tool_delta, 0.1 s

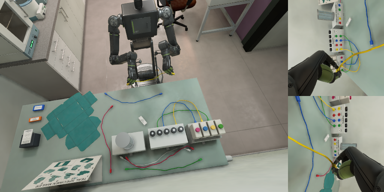R -199 975 574, -57 72 -38, 55 0 -83, 1, tips 14 36 124, 16 59 125, 7 45 63, -10 43 56, -22 42 51. L 157 920 621, 63 71 -32, 46 -1 89, 1, tips 16 -35 125, 16 -57 126, 6 -45 63, -10 -43 56, -22 -42 51. Base. Camera 1175, -7 91 42, 100 7 0

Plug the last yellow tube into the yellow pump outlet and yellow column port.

R500499499500500500499t501510497i501490497m500500500r500500500l500500500 L500501499500500500499t502486495i502515494m500500500r500500500l500500500 B503500500
